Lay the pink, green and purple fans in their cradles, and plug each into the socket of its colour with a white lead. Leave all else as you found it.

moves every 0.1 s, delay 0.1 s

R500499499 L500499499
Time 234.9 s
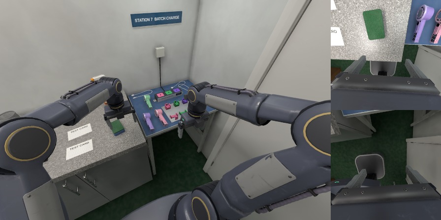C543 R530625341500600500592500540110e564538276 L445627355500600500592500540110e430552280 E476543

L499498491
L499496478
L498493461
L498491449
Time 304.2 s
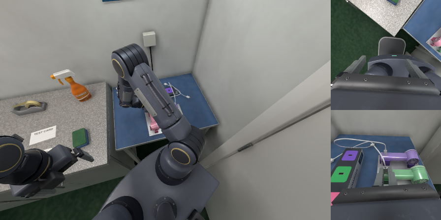C558 R495667362584552517526488404011e471565335 L428610259500600500569500572110e430535183 E455558

R500500500499506501500
R500500500500506501500
R500500499500506501500
R501500499500505500500
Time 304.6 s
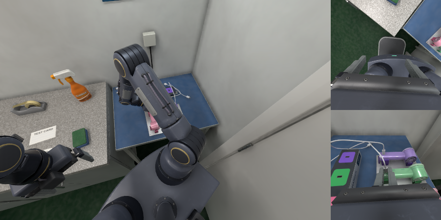C558 R495667362585552510519488403011e472566336 L428610259500600500569500572110e430535183 E455558

R501500499500504500500
R501500499500500500500
R501500499500495501500
R501500500500492501500
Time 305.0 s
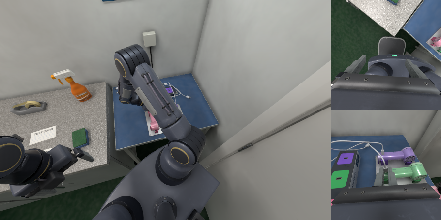C558 R495667362585552510519487403011e472566336 L428610259500600500569500572110e430535183 E455558

R501500500500492500500
R500500501500493500500
R500500501
R500500502
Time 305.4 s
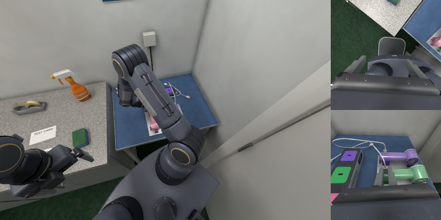C558 R495667362584552517527487405010e471565335 L428610259500600500569500572110e430535183 E455558

R500500503500502500500
hold
R500500502
hold
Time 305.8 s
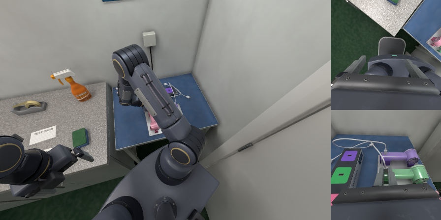C558 R495667363584552515525487404010e471565335 L428610259500600500569500572110e430535183 E455558

hold
R500500501503499502500
R500501500506498502500
R500501500507500502500
R501500500506502502500
